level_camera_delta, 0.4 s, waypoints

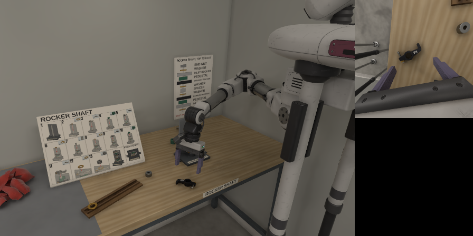R 49 578 877, -10 99 -13, -83 -1 56, 96. Base. Camera 654, 0 38 93, 100 -1 0

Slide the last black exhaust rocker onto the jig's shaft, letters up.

R494510482495475501500 B500500500
